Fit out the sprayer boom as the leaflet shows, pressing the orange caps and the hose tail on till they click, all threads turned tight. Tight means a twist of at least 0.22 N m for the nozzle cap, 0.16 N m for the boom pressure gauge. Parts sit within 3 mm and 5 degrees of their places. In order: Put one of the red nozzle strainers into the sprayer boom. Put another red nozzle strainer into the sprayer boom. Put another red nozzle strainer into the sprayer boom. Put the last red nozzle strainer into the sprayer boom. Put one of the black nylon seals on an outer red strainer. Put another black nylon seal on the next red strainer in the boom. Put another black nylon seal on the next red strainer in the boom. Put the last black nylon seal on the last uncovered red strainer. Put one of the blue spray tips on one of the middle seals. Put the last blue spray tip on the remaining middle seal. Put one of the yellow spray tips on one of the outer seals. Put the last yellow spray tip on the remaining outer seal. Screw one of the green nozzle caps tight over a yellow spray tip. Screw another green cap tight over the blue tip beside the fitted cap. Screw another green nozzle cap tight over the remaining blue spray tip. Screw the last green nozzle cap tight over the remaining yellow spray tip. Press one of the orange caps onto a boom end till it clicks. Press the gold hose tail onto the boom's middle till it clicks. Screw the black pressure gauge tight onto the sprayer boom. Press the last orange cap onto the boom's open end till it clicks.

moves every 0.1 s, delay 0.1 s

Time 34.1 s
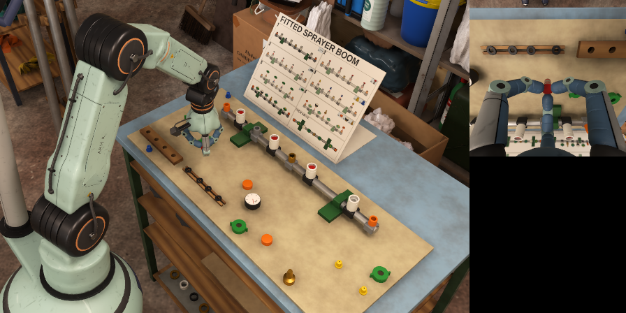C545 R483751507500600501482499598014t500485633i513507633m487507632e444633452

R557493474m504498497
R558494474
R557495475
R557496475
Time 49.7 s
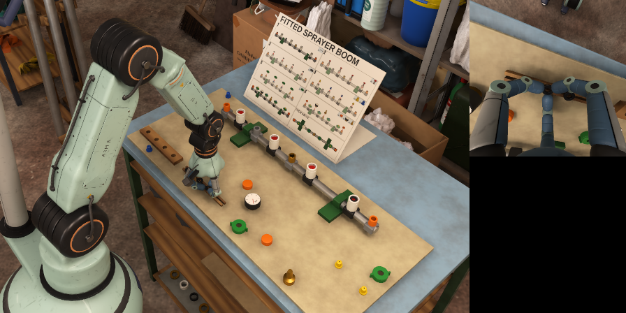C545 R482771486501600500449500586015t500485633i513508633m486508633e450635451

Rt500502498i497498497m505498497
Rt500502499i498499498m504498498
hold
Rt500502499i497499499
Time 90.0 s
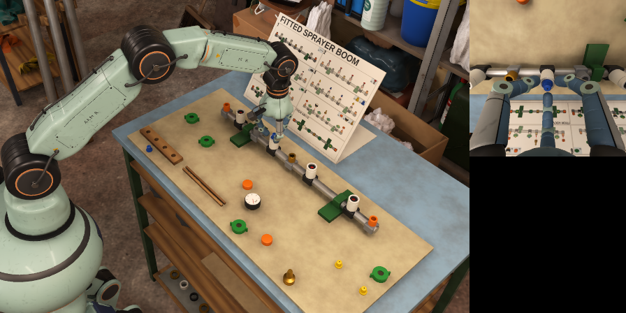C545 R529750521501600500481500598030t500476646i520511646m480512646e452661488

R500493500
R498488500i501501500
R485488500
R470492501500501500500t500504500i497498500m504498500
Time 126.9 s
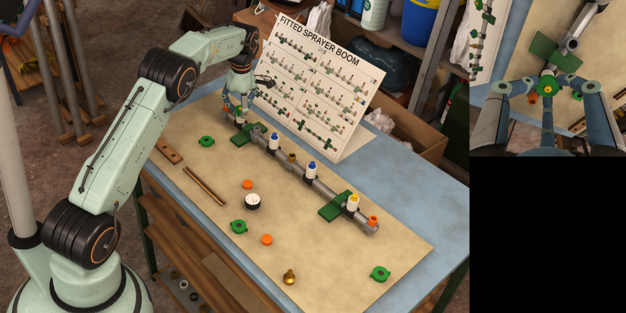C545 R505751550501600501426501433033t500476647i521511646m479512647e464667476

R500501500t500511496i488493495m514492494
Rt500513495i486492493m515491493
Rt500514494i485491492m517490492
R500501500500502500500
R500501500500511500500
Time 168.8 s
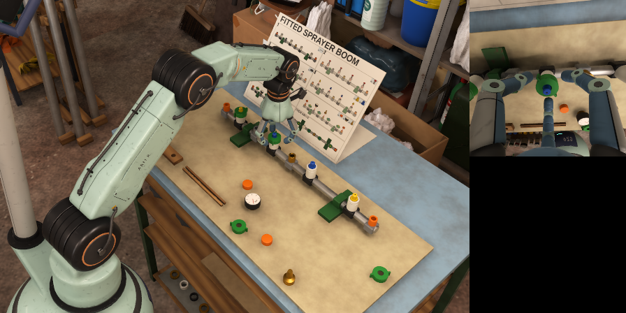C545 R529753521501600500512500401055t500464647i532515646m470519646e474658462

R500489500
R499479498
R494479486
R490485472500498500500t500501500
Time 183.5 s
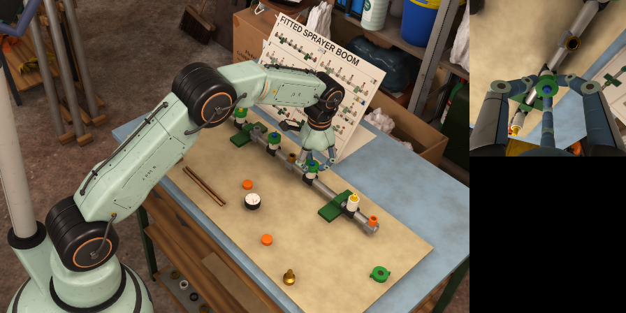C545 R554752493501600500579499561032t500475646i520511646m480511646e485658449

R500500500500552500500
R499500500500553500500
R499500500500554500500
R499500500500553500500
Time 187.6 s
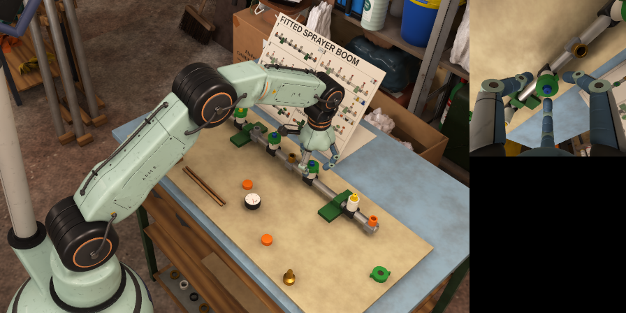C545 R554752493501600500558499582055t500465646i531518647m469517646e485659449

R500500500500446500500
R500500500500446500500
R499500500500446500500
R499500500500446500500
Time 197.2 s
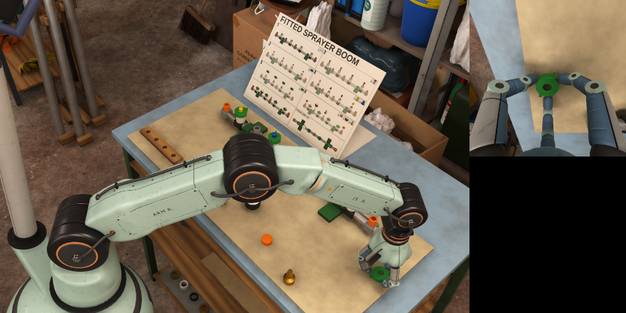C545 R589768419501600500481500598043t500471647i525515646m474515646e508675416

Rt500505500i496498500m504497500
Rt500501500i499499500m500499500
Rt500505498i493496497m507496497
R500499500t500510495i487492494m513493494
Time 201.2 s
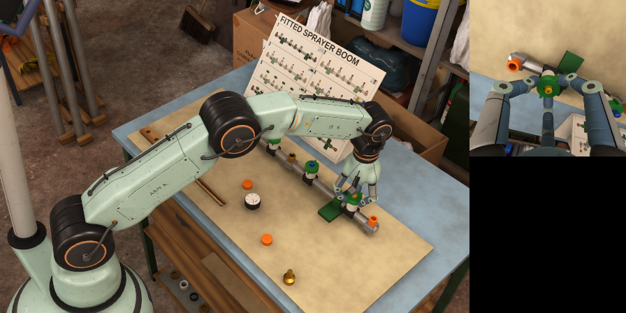C545 R578751464502600500451501587032t500477646i521512646m479513646e498667437

R499502500500554500500
R499502500501554500500
R499502501501554501500
R499502501500554501500
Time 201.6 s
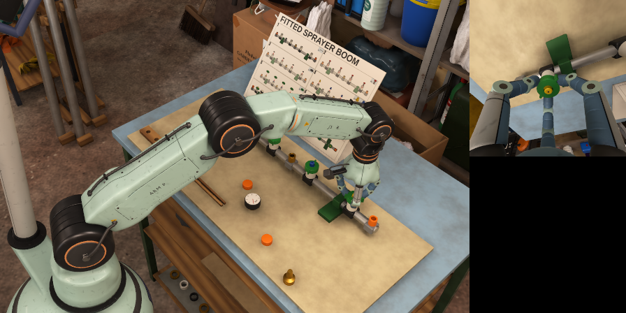C545 R578752464502600500529499596032t500477646i521512646m479513646e498666437

R499502501500554500500
R499501501500554500500
R499501501500554500500
R500502501500554500500i484492493m514491493
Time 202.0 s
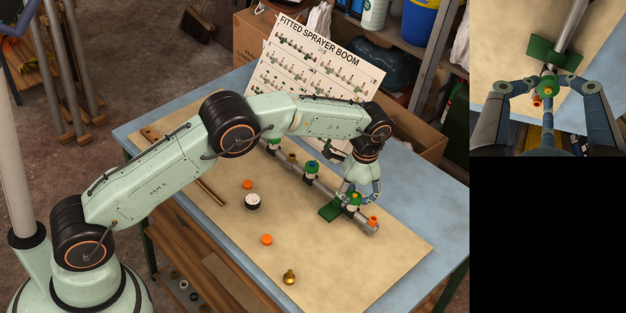C545 R578752464501600500589499545032t500477646i521512646m479513646e498666437

R500502501500553500500
R500501501500554500500
R500501501501554500500
R500502501501553500500
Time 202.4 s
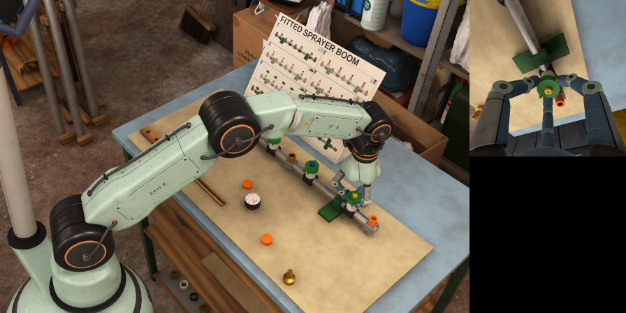C545 R578752465501600500594499466032t500477646i521513646m479513646e498667437

R501502501500553500500
R501501501500554500500
R501501501500554500500
R501502500500554500500
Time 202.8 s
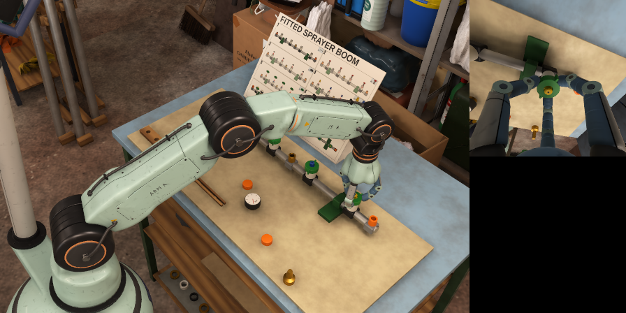C545 R578752465501600500541499409032t500477646i520513646m479513646e498667437

R500502500500553500500
R500501500500554500500
R501501500500554500500
R501502500500552500500
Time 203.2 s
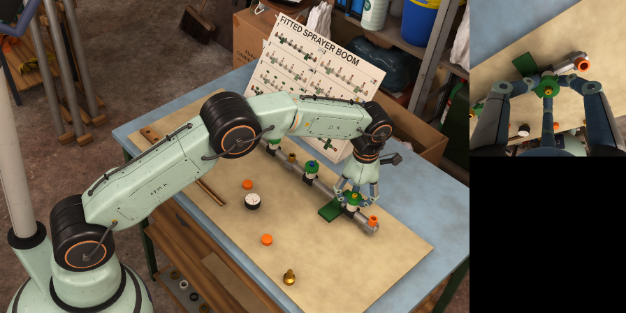C545 R578752465501600500462500407032t500477646i521513646m479513646e498667437

R500501500500542500500
R500501500500531500500t500509497i489493495m512493495
R500501500500517500500t500503499i496498499m504498499
R500500500500504500500t500499500i501501500m499501500
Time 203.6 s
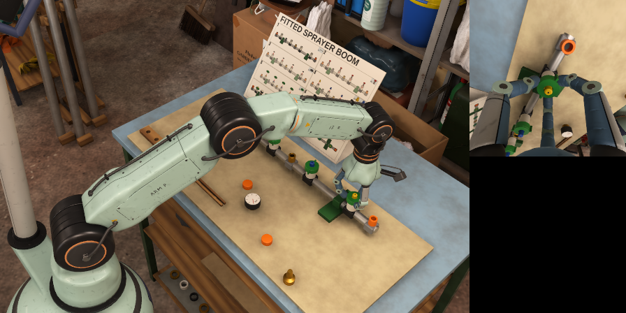C545 R578752464501600500419501442032t500477646i521512646m479513646e498667437

R500500500500497500500t500497500i502502500m497501500
R500500500500495500500t500495500i504503500m496502500
R500500500500491500500t500489500i509505500m490505500
R500500500500485500500i508504500m493504500
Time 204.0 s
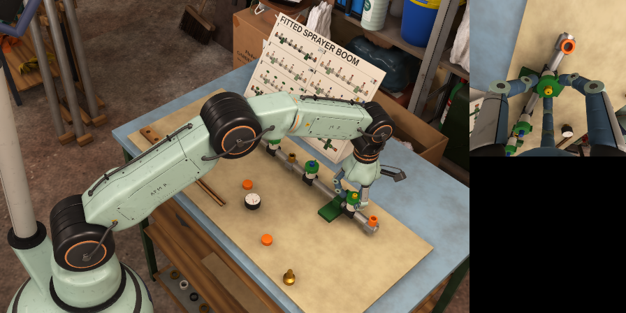C545 R578752465501600500421501439041t500472646i525515646m475515646e498667437

R500500499500470500500t500494500i505502500
R500500499500455500500
R500500499500448500500
R499500500500447500500
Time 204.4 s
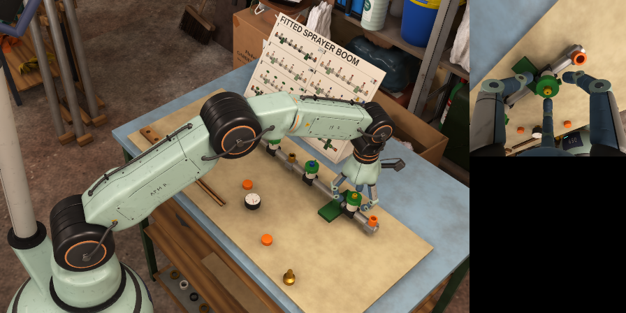C545 R578752464501600500462500408055t500465646i531518646m469518646e498667437

R499500500500446500500
R500500500500446500500
R500500500500447500500
R500500500500447500500
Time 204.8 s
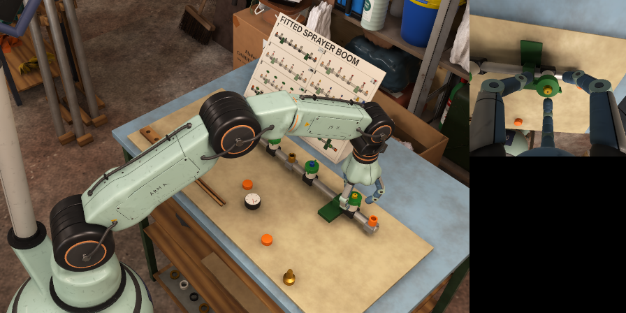C545 R578752464501600500541499409055t500465646i531518646m469518646e498667437

R501500500500446500500
R501500500500446501500
R500500500500447501500
R500500500500447500500
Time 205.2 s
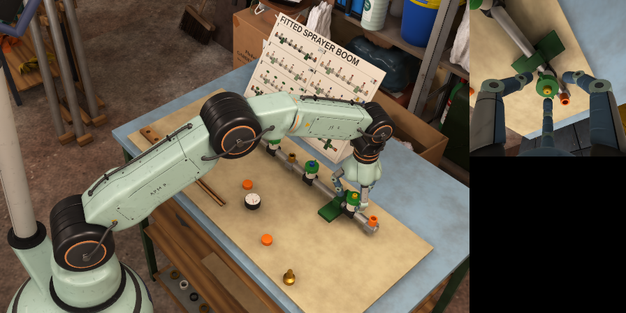C545 R578752464501600500594499467055t500465646i531518646m469518646e498667437

R500500500500446500500
R500500501500448500500
R501500501500456500500
R500500500500467500500t500504500i496498500m503498500
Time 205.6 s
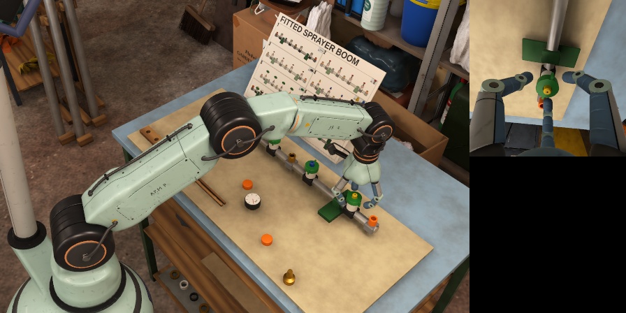C545 R578752465501600500591499542055t500465646i531518646m469518646e498667437

R500500500500482500500
R500500500500494500500t500504500
Rt500504500i496498500m503498500
R500500500t500504500i496498500
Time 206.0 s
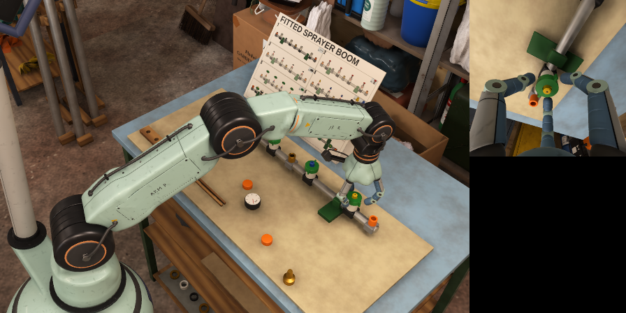C545 R578752464501600500578499562047t500469646i527516646m472516646e498667437

Rt500504500m503498500
Rt500504500i496498500m503498500
Rt500504500i496498500
Rt500502500i496498500m503498500
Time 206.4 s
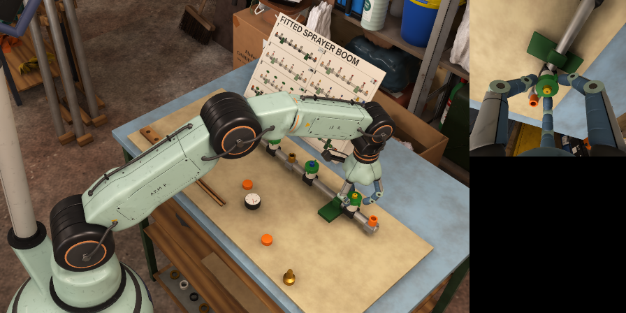C545 R578752464501600500578499562038t500474646i523513646m476514646e498667437

Rt500499500i496498500m503498501
Ri501500500m503498501
Ri501500500m504498500
Rt500501500i499499500m501500500
Rt500506498i492496497m506497497
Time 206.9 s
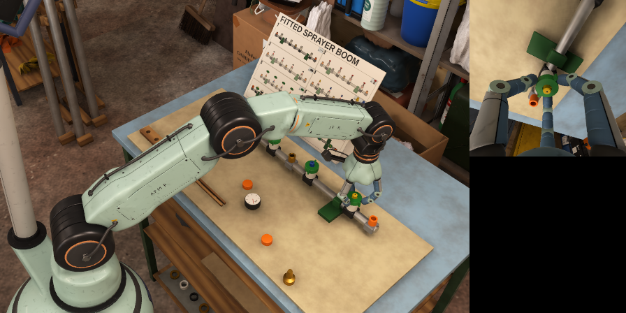C545 R578752464501600500578499562036t500473647i522513647m479512647e498667437

Rt500508497i489494495m509495495
Rt500509497i488493495m511494495
R500500500500502500500i488493495m511493495
R500500500500512500500t500509497m511493495
R500500500500524500500i487493495m512493495
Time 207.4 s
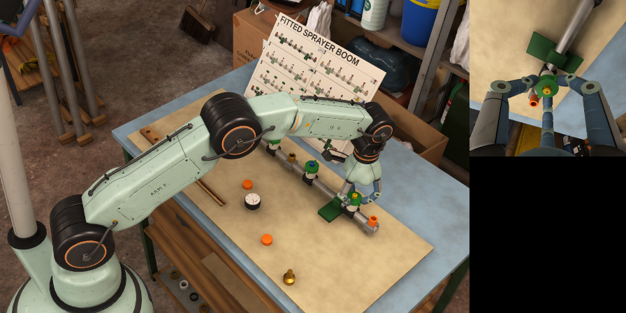C545 R578752465501600500581499559032t500475646i520511646m480512646e498667437

R500500500500537500500
R500500499500547500500i487493494
R500500499500552500500t500510496i486492494m513492494
R499500500500554500500t500511496i485492493m514492493
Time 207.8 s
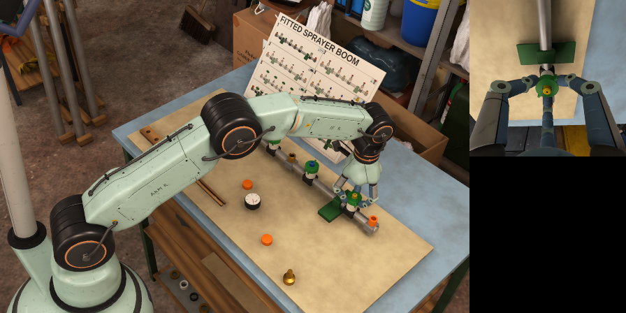C545 R578752464501600500600499504032t500475646i520511646m480512646e499668437

R499500500500553500500t500512495i483491492m516491492
R499500500500553500500
R499500500500553500500
R499500500500552500500
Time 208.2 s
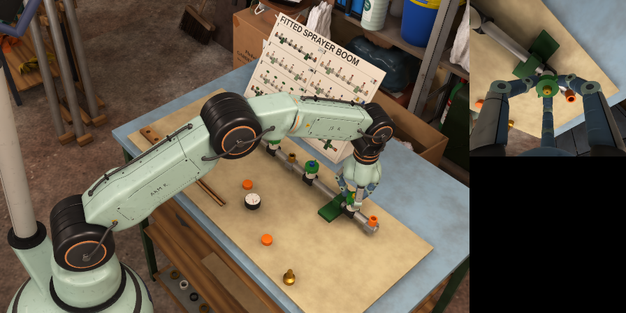C545 R578752464501600500572500431032t500475646i520512646m480512646e498667437

R499500500500552500500
R499500500500553500500
R499500500500553500500
R499500500500553500500
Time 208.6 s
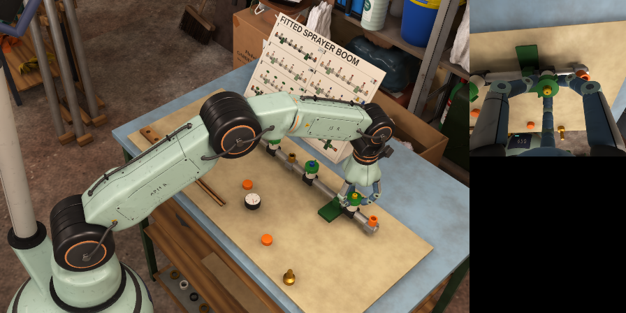C545 R578752464501600500512500401032t500475646i520512646m480512646e498667437

R499500501500553500500
R499500501500552500500
R500499501500543500500
R500499501500531501500
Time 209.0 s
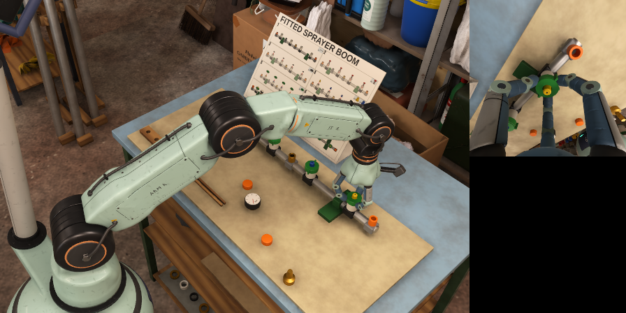C545 R578752464501600500431501427032t500475646i520511646m480512646e498666437

R500500501500517500500
R500500500500506500500
hold
hold
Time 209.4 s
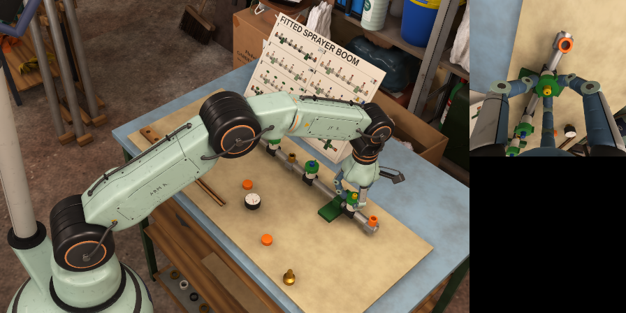C545 R578753464501600500417501444032t500475646i520511646m480512646e498667437

R500499501500499500500t500506498i491496496m508495497
R500499501500498500500t500499500i500499500m501500500
R500500500500497500500t500498500i502501500m498501500
R500500500500495500500t500496500i503501500m497502500
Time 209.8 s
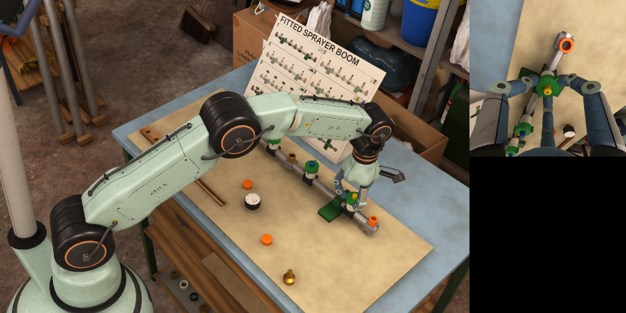C545 R578752464501600500418501442034t500474646i522513647m479512646e498667437

R500500500500491500500t500490500i509505500m491505500
R500500500500485500500i511506499m491505500
R500500499500470500500t500495500i510505499
R500500499500455500500i504502500
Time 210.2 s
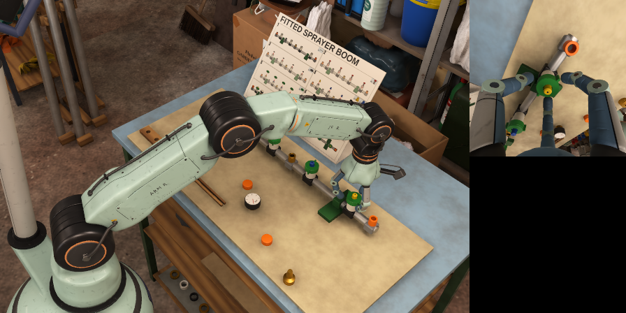C545 R578752464501600500431501427053t500465646i530517646m471517646e498667437

R500500500500447500500i500500501
R500500500500445500500
R501500500500446500500i498499500
R501500500500446500500
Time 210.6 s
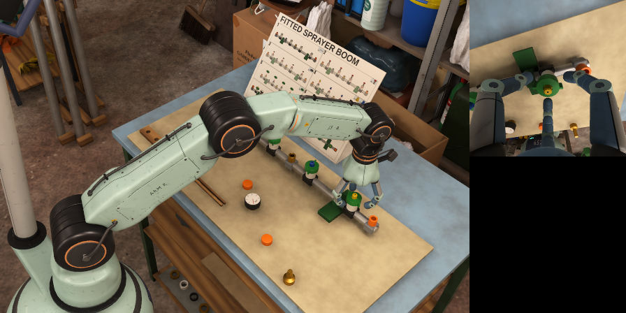C545 R578752464501600500503500400056t500465646i532518647m469518646e498667437

R501500500500446500500
R500500500500446500500
R500500500500446500500
R501500500500445500500
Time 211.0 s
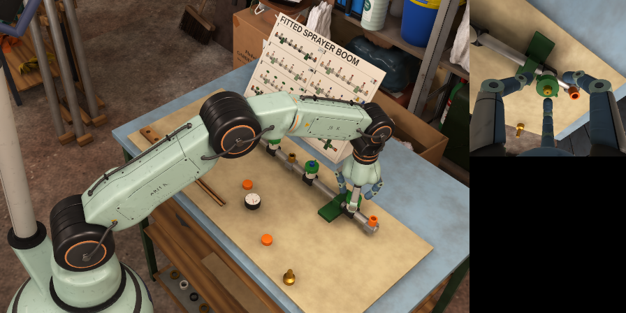C545 R578752464501600500568499426055t500465646i531518647m469518646e498667437

R501500500500445500500
R500500500500445500500
R500500500500446500500
R500500501499446500500
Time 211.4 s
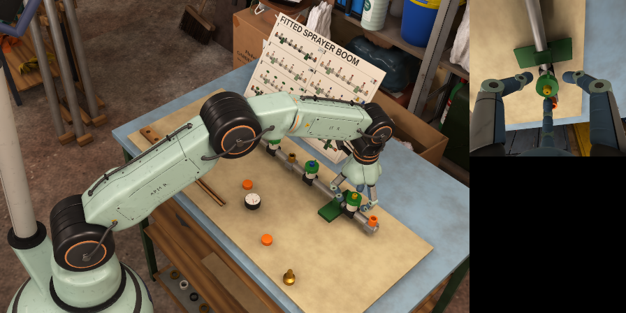C545 R578752464501600500599499510055t500465646i531518647m469518646e498667437

R500500501499446500500
R500500501500445500500
R500500500500445501500
R499500500500446500500
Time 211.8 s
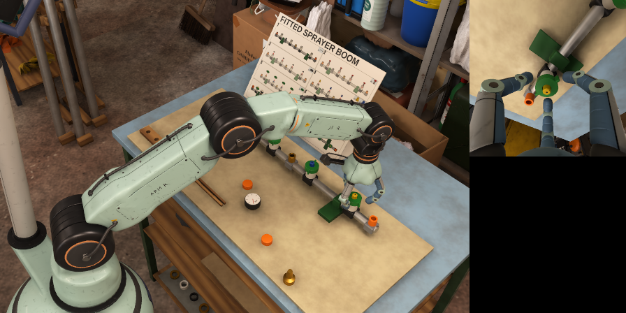C545 R578752465501600500560499580055t500465646i531518647m469518646e498667437

R499500501500446500500
R499500501500446500500
R500501500500446500500
R500500500500446500500
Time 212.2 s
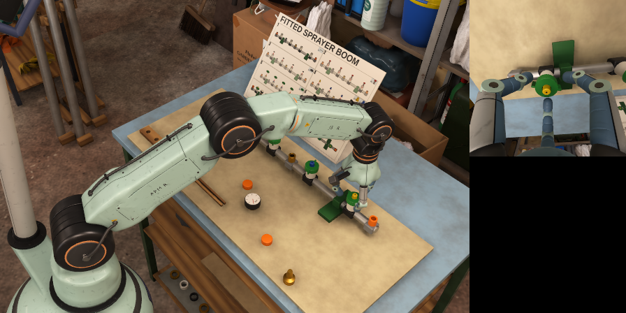C545 R578752465501600500484500599055t500465646i531518647m469518646e498667437

R500500500500445500500
R499500500500447500500
R499500499500456500500
R500500500500467499500t500504500i496498500m504498500
